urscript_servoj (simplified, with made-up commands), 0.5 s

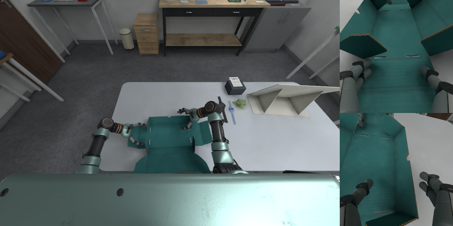R joints 8 -1 91 40 -90 -4, 492 -76 74, 12 66 -74, 98 5 21, 98, tips 0 -58 146, 12 57 147, -12 57 147. L joints -2 18 86 67 -86 -9, 408 180 21, 2 -75 -66, -100 3 -6, 105, tips 0 61 146, 12 -60 147, -12 -61 146. Torso joints 743. Base. Head 0 57. Camera 121 0 741, 54 0 -84, 0 -100 0
right: servoj([0.1432, -0.0244, 1.5822, 0.6917, -1.5624, -0.0724])
right: rq_move(57)
right: set_thumb([0.000, -0.058, 0.146])
right: set_index([0.012, 0.057, 0.147])
right: set_middle([-0.012, 0.057, 0.147])
left: servoj([-0.0290, 0.3182, 1.4961, 1.1663, -1.4985, -0.1544])
left: rq_move(44)
left: set_thumb([0.000, 0.061, 0.146])
left: set_index([0.012, -0.060, 0.147])
left: set_middle([-0.012, -0.061, 0.146])
set_torso([0.743])
set_base([0.000, 0.000, 0.0000])
set_head([-0.0013, 1.0005])

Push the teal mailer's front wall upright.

right: servoj([0.1118, -0.0210, 1.4641, 0.7000, -1.4451, -0.1681])
right: rq_move(67)
right: set_thumb([0.000, -0.051, 0.146])
right: set_index([0.012, 0.059, 0.147])
right: set_middle([-0.012, 0.054, 0.147])
left: servoj([-0.0411, 0.3135, 1.4889, 1.1556, -1.4765, -0.1781])
left: rq_move(30)
left: set_thumb([0.000, 0.068, 0.145])
left: set_index([0.012, -0.061, 0.147])
left: set_middle([-0.012, -0.062, 0.146])
set_base([0.000, 0.000, 0.0002])
